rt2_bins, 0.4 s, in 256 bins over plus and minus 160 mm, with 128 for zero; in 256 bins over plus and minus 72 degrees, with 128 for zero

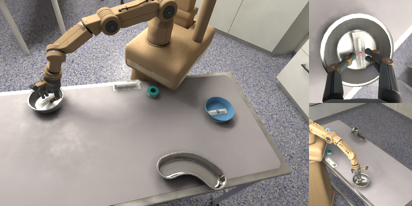R 513 -248 836, 33 -21 -92, 2 -97 23, 19, tips 0 -17 122, 10 16 123, -10 17 123. Camera 749 339 1529, -55 -24 -80, -52 85 11

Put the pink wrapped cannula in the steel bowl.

0 128 128 129 128 128 128 204 128 118 131 128 137 131 128 135 130
